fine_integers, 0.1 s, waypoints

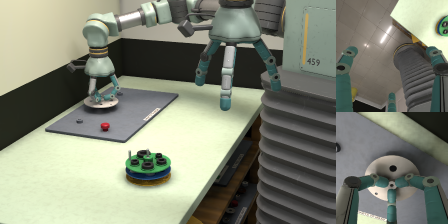R 229 -745 840, 0 0 -100, -93 -38 0, 15, tips 0 -16 132, 14 8 132, -13 7 132. L 517 44 1122, 0 0 -100, 0 -100 0, 142, tips 0 82 147, 71 -41 147, -71 -41 147. Base. Camera 1269 656 1430, -65 -68 -34, -72 69 -1
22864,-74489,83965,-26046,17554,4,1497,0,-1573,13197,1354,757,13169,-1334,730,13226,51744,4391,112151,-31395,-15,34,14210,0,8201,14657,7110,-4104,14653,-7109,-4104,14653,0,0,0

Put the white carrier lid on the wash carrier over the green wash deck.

26961,-65933,85965,-21547,22896,22,134,0,-1380,13027,1063,656,12986,-931,530,12928,51690,4450,112152,-31400,-14,29,14210,0,8202,14656,7110,-4104,14652,-7109,-4104,14653,4,-59,8
